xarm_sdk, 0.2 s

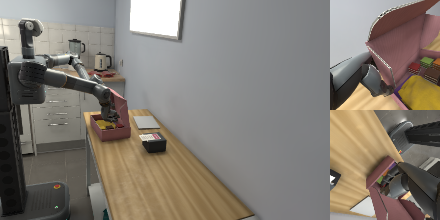R 520 -275 956, 80 37 -48, -57 22 -79, 4, tips 16 36 124, 24 57 125, 6 57 125, -14 58 121. L 549 22 938, 7 -36 -93, -95 26 -17, 53, tips 17 -11 123, 27 -81 124, 6 -81 125, -16 -81 121. Base. Camera 253 -1598 1478, 38 87 -32, 92 -37 9
right.set_servo_cartesian([520.0, -275.4, 956.3, -121.1, 22.9, -78.0])
right.set_gripper_position(35)
right.move_thumb(16.4, 36.4, 123.8)
right.move_index(24.4, 57.2, 124.6)
right.move_middle(5.6, 56.6, 124.8)
right.move_ring(-13.5, 57.5, 121.1)
left.set_servo_cartesian([548.9, 21.5, 938.3, -169.5, -18.8, -108.9])
left.set_gripper_position(471)
left.move_thumb(16.6, -11.4, 123.2)
left.move_index(26.7, -81.0, 124.3)
left.move_middle(5.6, -81.3, 124.6)
left.move_ring(-15.7, -81.2, 120.9)
base.move(0.0, 0.0, 0.0)

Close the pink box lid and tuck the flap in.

right.set_servo_cartesian([517.7, -275.4, 953.5, -121.1, 22.9, -78.0])
right.set_gripper_position(33)
right.move_thumb(17.2, 36.5, 123.8)
right.move_index(24.4, 56.9, 124.0)
right.move_middle(5.6, 56.7, 124.8)
right.move_ring(-13.6, 57.2, 121.0)
left.set_servo_cartesian([546.8, 20.7, 935.9, -168.8, -18.8, -108.7])
left.set_gripper_position(461)
left.move_thumb(17.0, -11.8, 123.2)
left.move_index(26.7, -80.2, 124.1)
left.move_middle(5.6, -81.5, 124.6)
left.move_ring(-15.6, -81.4, 120.9)
base.move(-0.2, 0.0, 0.0)
